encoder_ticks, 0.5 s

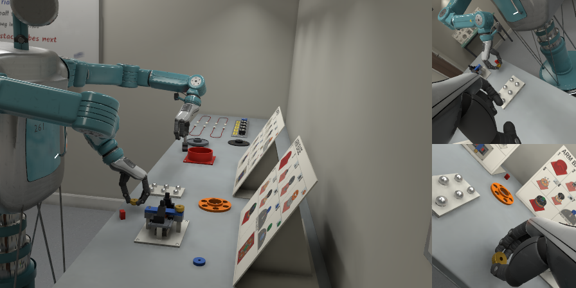R joints 93 -1 -116 110 41 -86 122, 391 48 31, 0 0 -100, 100 2 0, 16, tips 15 32 123, 24 63 125, 7 63 124. L joints 89 65 -84 72 124 -90 -95, 469 397 146, 0 0 -100, 18 98 0, 20, tips 17 -22 106, 17 -72 107, 6 -43 74. Torso joints 281. Base. Camera 733 -1152 533, -8 97 -24, 99 10 7
3104,2041,728,3305,2520,1069,3432,16,15,32,123,24,63,125,7,63,124,3061,2789,1097,2869,3458,1029,973,20,17,-22,106,17,-72,107,6,-43,74,281,0,0,2048

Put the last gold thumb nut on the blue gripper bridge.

3231,2236,805,3512,2600,1061,3348,2,18,56,114,22,50,121,6,51,119,3058,2788,1096,2866,3458,1030,970,20,17,-22,106,16,-72,107,6,-43,74,283,0,0,2048
